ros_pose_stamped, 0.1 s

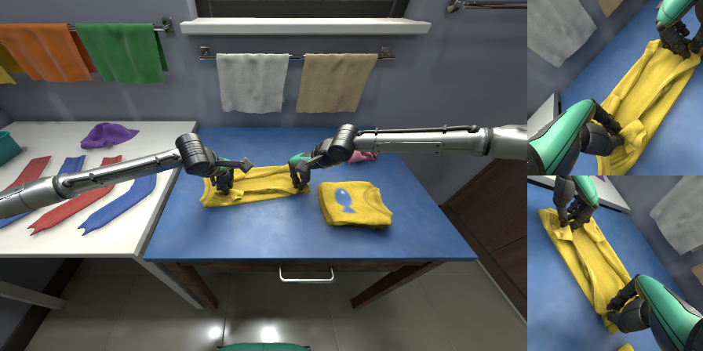R 575 -109 776, -8 -5 -100, 82 57 -9, 0, tips 14 37 124, 21 49 125, 6 51 126, -13 47 122, -28 49 109. L 556 110 778, -9 2 -100, -98 18 9, 0, tips 16 -37 125, 22 -52 126, 6 -51 125, -13 -47 122, -27 -49 109. Base. Head 0 33. Camera 182 0 1217, 70 0 -71, 0 -100 0
right_pose: {position: {x: 0.5753, y: -0.1094, z: 0.7757}, orientation: {x: -0.461, y: -0.886, z: 0.038, w: 0.023}}
right_gripper: {position: 0.0000}
right_thumb: {thumb_x: 0.0135, thumb_y: 0.0375, thumb_z: 0.1244}
right_index: {index_x: 0.0212, index_y: 0.0494, index_z: 0.1254}
right_middle: {middle_x: 0.0062, middle_y: 0.0513, middle_z: 0.1261}
right_ring: {ring_x: -0.0125, ring_y: 0.0474, ring_z: 0.1217}
right_little: {little_x: -0.0277, little_y: 0.0488, little_z: 0.1090}
left_pose: {position: {x: 0.5556, y: 0.1100, z: 0.7782}, orientation: {x: 0.640, y: -0.767, z: -0.038, w: 0.026}}
left_gripper: {position: 0.0000}
left_thumb: {thumb_x: 0.0155, thumb_y: -0.0373, thumb_z: 0.1251}
left_index: {index_x: 0.0217, index_y: -0.0515, index_z: 0.1260}
left_middle: {middle_x: 0.0062, middle_y: -0.0507, middle_z: 0.1253}
left_ring: {ring_x: -0.0129, ring_y: -0.0469, ring_z: 0.1219}
left_little: {little_x: -0.0272, little_y: -0.0486, little_z: 0.1088}
base: {forward: 0.0000, left: 0.0000, turn_left: 0.000}
head: {pan: -0.001, tilt: 0.577}

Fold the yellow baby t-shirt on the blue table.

right_pose: {position: {x: 0.5770, y: -0.1089, z: 0.7752}, orientation: {x: -0.462, y: -0.886, z: 0.038, w: 0.023}}
right_gripper: {position: 0.0005}
right_thumb: {thumb_x: 0.0180, thumb_y: 0.0624, thumb_z: 0.1124}
right_index: {index_x: 0.0196, index_y: 0.0389, index_z: 0.1199}
right_middle: {middle_x: 0.0047, middle_y: 0.0468, middle_z: 0.1221}
right_ring: {ring_x: -0.0125, ring_y: 0.0523, ring_z: 0.1217}
right_little: {little_x: -0.0287, little_y: 0.0543, little_z: 0.1101}
left_pose: {position: {x: 0.5574, y: 0.1100, z: 0.7788}, orientation: {x: 0.640, y: -0.767, z: -0.038, w: 0.026}}
left_gripper: {position: 0.0002}
left_thumb: {thumb_x: 0.0185, thumb_y: -0.0643, thumb_z: 0.1116}
left_index: {index_x: 0.0197, index_y: -0.0380, index_z: 0.1190}
left_middle: {middle_x: 0.0052, middle_y: -0.0482, middle_z: 0.1218}
left_ring: {ring_x: -0.0129, ring_y: -0.0534, ring_z: 0.1224}
left_little: {little_x: -0.0287, little_y: -0.0536, little_z: 0.1098}
